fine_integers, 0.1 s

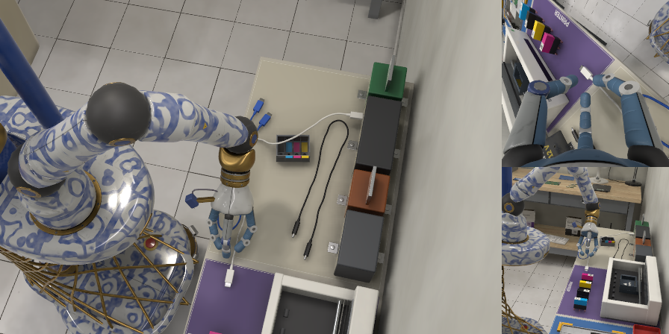R 430 53 65, 17 -68 -71, -20 68 -70, 28, tips 0 -22 147, 19 11 147, -19 11 147. Base. Camera 679 -269 1303, -21 37 -90, 91 41 -4
43042,5311,6481,-3865,28053,-11522,2765,0,-2158,14667,1886,1090,14680,-1906,1121,14707,0,0,0

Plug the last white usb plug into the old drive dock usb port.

43677,4164,5669,-3863,28053,-11526,2814,0,-2156,14671,1883,1077,14684,-1907,1130,14714,-1,2,4
